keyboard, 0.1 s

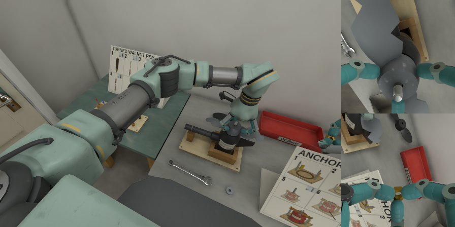R 426 354 224, 2 78 62, 93 -24 27, 11, tips 0 -14 132, 13 6 133, -12 6 132. L 254 496 368, 0 100 0, 25 0 97, 52, tips 0 35 136, 29 -17 135, -29 -17 135. Base. Head 25 48. Camera 697, 0 75 67, 100 0 0

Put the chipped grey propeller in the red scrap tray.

R> x11 L> x3 index 2 -1 4 middle 2 1 1
